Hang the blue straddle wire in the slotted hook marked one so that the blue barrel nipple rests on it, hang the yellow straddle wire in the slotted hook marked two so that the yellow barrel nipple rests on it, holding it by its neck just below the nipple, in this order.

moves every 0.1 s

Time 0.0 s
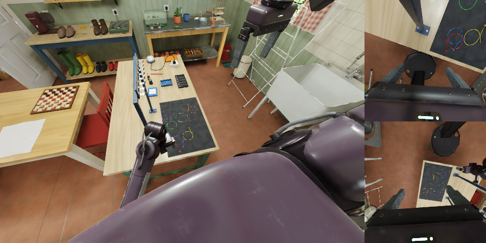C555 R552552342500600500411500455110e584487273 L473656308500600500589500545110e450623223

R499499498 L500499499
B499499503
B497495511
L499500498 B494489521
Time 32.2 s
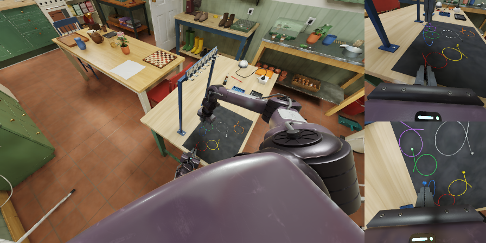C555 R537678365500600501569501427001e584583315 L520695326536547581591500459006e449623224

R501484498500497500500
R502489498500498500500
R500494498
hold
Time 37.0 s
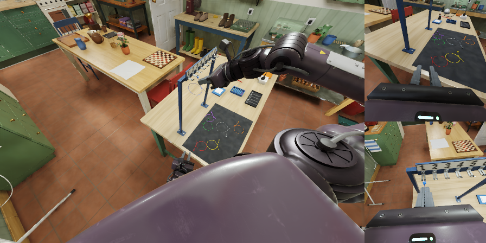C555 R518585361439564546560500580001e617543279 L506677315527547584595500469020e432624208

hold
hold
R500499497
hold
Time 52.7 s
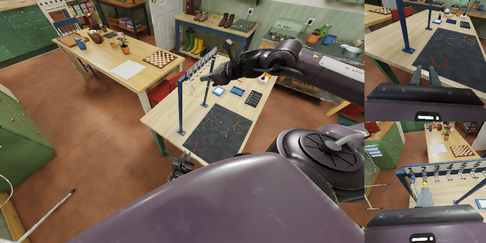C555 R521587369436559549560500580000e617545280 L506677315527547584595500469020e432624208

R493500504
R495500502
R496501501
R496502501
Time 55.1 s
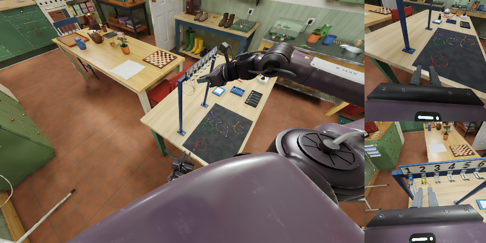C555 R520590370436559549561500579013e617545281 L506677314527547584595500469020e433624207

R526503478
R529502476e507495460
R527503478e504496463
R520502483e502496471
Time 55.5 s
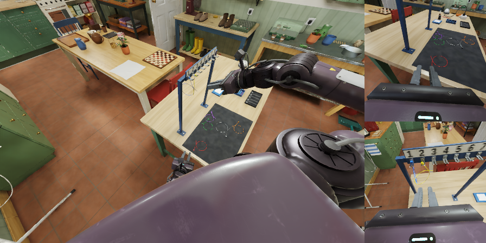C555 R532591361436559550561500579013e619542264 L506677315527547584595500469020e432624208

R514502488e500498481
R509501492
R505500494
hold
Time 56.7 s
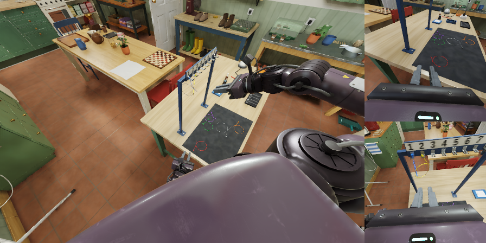C555 R537593357436559549561500579013e620542257 L506678315527547584595500469020e432624208

hold
hold
hold
hold
hold
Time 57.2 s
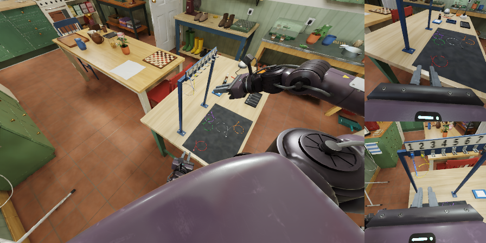C555 R537593357436559549561500579013e620542257 L506678315527547584595500469020e432624208

done
